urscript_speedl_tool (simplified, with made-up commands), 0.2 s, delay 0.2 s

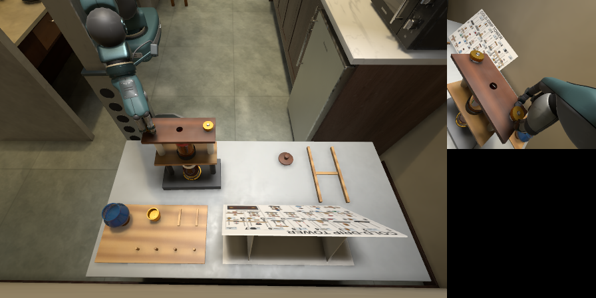R -204 463 363, 0 100 -1, 30 -1 -95, 10, tips 5 29 124, 23 63 126, 6 44 70. Base. Camera 787, 0 85 53, 100 1 0

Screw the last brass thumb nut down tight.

speedl(in_tool([0.000, 0.000, 0.000, 0.00, 0.00, 0.00]), a=5)
rq_move(255)
set_thumb([-0.008, -0.040, 0.007])
set_index([-0.014, 0.044, 0.006])
set_middle([0.000, 0.000, 0.000])
set_base([0.000, 0.000, 0.00])
